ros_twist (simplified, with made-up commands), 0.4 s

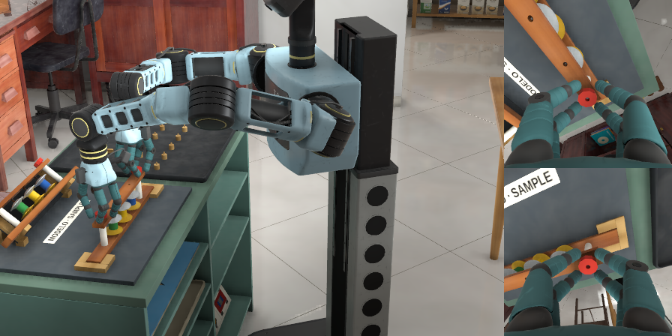R 455 -125 113, -1 1 -100, -71 -70 0, 18, tips 18 -17 131, 19 17 131, -19 17 131, -19 -17 131. L 560 86 113, 0 0 -100, -49 87 0, 18, tips 19 17 131, 19 -17 131, -19 -17 131, -19 18 131. Base. Camera 603 1657 947, -22 -87 -43, -97 26 -2

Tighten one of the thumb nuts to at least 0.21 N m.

right_twist: {linear: {x: -0.002, y: -0.001, z: -0.001}, angular: {x: -0.01, y: 0.00, z: 0.04}}
right_gripper: {position: 0.017}
right_thumb: {thumb_x: 0.000, thumb_y: 0.004, thumb_z: -0.001}
right_index: {index_x: 0.000, index_y: -0.005, index_z: 0.000}
right_middle: {middle_x: 0.000, middle_y: -0.005, middle_z: 0.001}
right_ring: {ring_x: 0.000, ring_y: 0.004, ring_z: 0.001}
left_twist: {linear: {x: 0.001, y: -0.001, z: 0.000}, angular: {x: 0.00, y: 0.00, z: 0.00}}
left_gripper: {position: 0.017}
left_thumb: {thumb_x: 0.000, thumb_y: -0.007, thumb_z: 0.000}
left_index: {index_x: 0.000, index_y: 0.006, index_z: -0.001}
left_middle: {middle_x: 0.000, middle_y: 0.007, middle_z: -0.001}
left_ring: {ring_x: 0.000, ring_y: -0.006, ring_z: -0.001}
cmd_vel: {linear: {x: 0.000, y: 0.000}, angular: {z: 0.000}}
